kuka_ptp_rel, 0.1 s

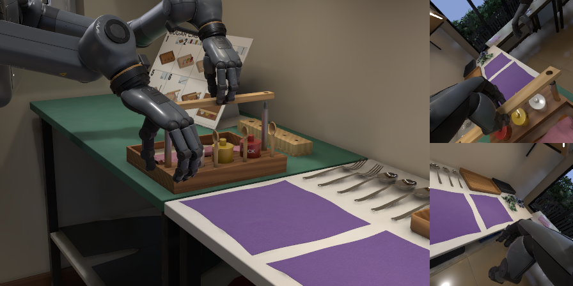R joints 102 136 -122 140 48 -61 76, 412 -489 956, 0 -1 -100, 76 -65 0, 55, tips 16 11 124, 27 82 125, 6 83 125, -16 83 121. L joints 68 24 -48 91 71 -74 -3, 576 -116 987, 1 1 -100, -30 95 1, 18, tips 17 -30 123, 25 -65 124, 6 -65 124, -14 -43 56. Torso joints 601. Base. Camera 294 -1378 1264, 20 94 -29, 98 -21 2

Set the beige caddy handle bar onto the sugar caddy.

R: GRIP(55.8)
L: PTP_REL {A1 -0.34, A2 0.09, A3 0.19, A4 -0.05, A5 0.31, A6 0.32, A7 -0.76}
L: GRIP(3.5)
